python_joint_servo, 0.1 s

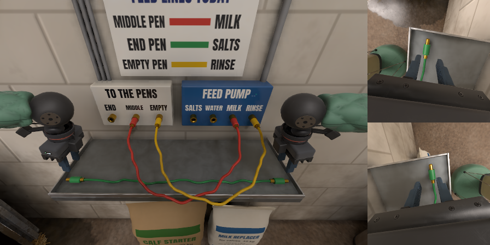R joints 120 66 -119 142 89 -90 157, 499 -306 952, 6 -20 -98, -99 -12 -4, 36. L joints -27 108 25 143 91 -85 149, 467 395 948, 0 20 -98, 100 -2 0, 36. Torso joints 581. Camera 145 6 1356, 81 4 -58, 6 -100 0
right.servo_j([2.088, 1.150, -2.068, 2.477, 1.558, -1.575, 2.735])
right.gripper.move(0.036)
left.servo_j([-0.473, 1.889, 0.432, 2.489, 1.587, -1.480, 2.609])
left.gripper.move(0.036)
torso.move(0.581)

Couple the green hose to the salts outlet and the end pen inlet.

right.servo_j([2.028, 1.150, -2.092, 2.481, 1.494, -1.551, 2.818])
left.servo_j([-0.503, 1.866, 0.380, 2.490, 1.516, -1.464, 2.672])
